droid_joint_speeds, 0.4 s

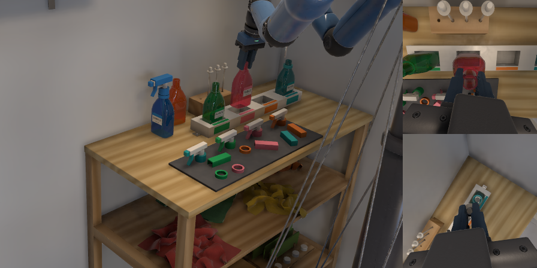R joints 21 31 104 -13 -111 20, 583 -459 354, 28 -33 -90, -75 -66 0, 11. L joints -42 49 46 -6 -85 31, 581 -206 211, 19 -4 -98, -19 -98 0, 25. Torso joints 788. Base. Camera -515 1230 828, 59 -67 -45, -72 -69 7

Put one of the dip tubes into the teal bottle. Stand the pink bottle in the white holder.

[0.10, 0.01, -0.04, 0.06, 0.06, -0.06, 0.91, 0.00, 0.03, -0.06, 0.00, 0.03, 0.00, 0.79, 0.000, 0.000, 0.000, 0.000]
